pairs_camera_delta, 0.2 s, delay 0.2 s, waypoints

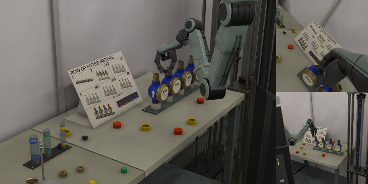R 139 -115 2231, -3 92 39, -95 -15 29, 21, tips 20 34 149, 31 74 150, 8 74 150, -14 52 67. Base. Camera 941, 0 -93 -37

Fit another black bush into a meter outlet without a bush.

position x=+20 y=-45 z=+79 rotation rx=-0.5 ry=+5.3 rz=+1.6 grip=-15 thumb thumb_x=+2 thumb_y=+10 thumb_z=-2 index index_x=-1 index_y=-5 index_z=-1 middle middle_x=+0 middle_y=-3 middle_z=-2 ring ring_x=+0 ring_y=+0 ring_z=+0 | base forward=+0 left=+0 turn_left=+0.0
